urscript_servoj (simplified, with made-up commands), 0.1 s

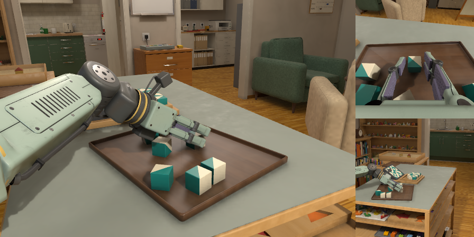R joints 83 85 -93 140 -144 54 61, 734 -29 42, 84 17 -52, 20 -98 0, 44. Torso joints 578. Base. Camera 473 -538 272, 38 86 -33, 91 -41 -2
servoj([1.4561, 1.4855, -1.6265, 2.4460, -2.5119, 0.9466, 1.0693])
rq_move(160)
set_torso([0.578])
set_base([0.000, 0.000, 0.0000])

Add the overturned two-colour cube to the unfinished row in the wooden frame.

servoj([1.4007, 1.6308, -1.5579, 2.3864, -2.2376, 0.9668, 1.0347])
